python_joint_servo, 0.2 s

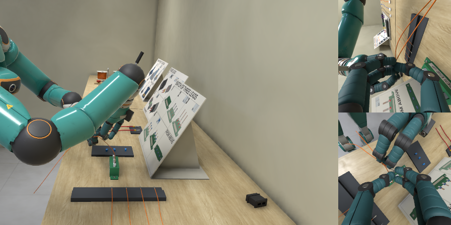R joints 64 36 -30 97 88 -95 -1, 448 -37 131, -21 52 -83, 52 77 36, 0, tips 0 -8 145, 12 8 146, -12 6 146. L joints 43 48 -50 124 42 -21 -1, 416 -41 126, 38 -89 -25, 7 29 -95, 0, tips 0 7 130, 12 -5 131, -12 -3 131. Torso joints 451. Base. Camera 421 -1020 435, 21 95 -22, 98 -19 9
right.servo_j([1.111, 0.636, -0.532, 1.692, 1.533, -1.663, -0.026])
right.gripper.move(0.000)
right.move_thumb(0.000, -0.008, 0.145)
right.move_index(0.012, 0.008, 0.146)
right.move_middle(-0.012, 0.006, 0.146)
left.servo_j([0.745, 0.844, -0.879, 2.161, 0.726, -0.364, -0.020])
left.gripper.move(0.000)
left.move_thumb(0.000, 0.007, 0.130)
left.move_index(0.012, -0.005, 0.131)
left.move_middle(-0.012, -0.003, 0.131)
torso.move(0.451)
base.move(0.000, 0.000, 0.000)

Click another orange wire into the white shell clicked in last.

right.gripper.move(0.009)
right.move_thumb(0.000, -0.014, 0.145)
right.move_index(0.012, 0.015, 0.146)
right.move_middle(-0.012, 0.012, 0.146)
left.servo_j([0.744, 0.844, -0.878, 2.161, 0.725, -0.364, -0.020])
left.move_thumb(0.000, 0.002, 0.127)
left.move_index(0.012, -0.001, 0.129)
left.move_middle(-0.012, 0.001, 0.129)
